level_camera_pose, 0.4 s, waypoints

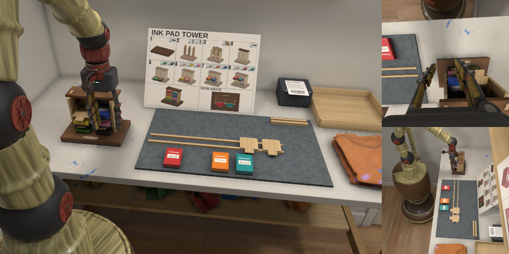R -245 565 813, 1 100 0, -99 1 11, 55. Base. Camera 662, 1 58 82, 100 -3 0
R439641453501600500401501511055 B500500500

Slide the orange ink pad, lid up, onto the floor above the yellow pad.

R439640451501600500401501511055
